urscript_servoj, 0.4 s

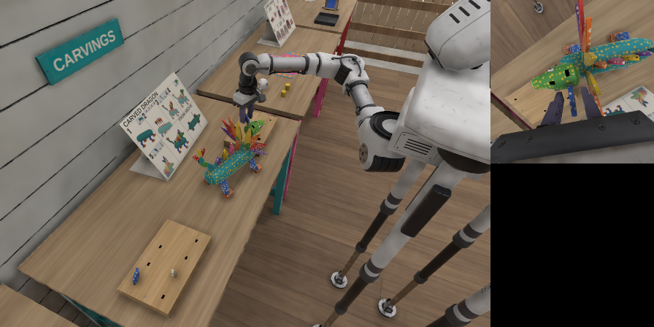R joints 60 102 -84 100 -76 92 -128, 742 -72 238, 1 3 -100, 19 98 3, 34. Torso joints 672. Base. Camera 283 733 933, 34 -60 -72, -86 -51 2
servoj([1.0477, 1.7774, -1.4668, 1.7417, -1.3328, 1.6112, -2.2420])
rq_move(177)
set_torso([0.672])
set_base([0.000, 0.000, 0.0000])

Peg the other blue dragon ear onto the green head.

servoj([1.0618, 1.7961, -1.4428, 1.7796, -1.3067, 1.6244, -2.2035])
rq_move(176)
set_base([0.000, 0.000, -0.0002])
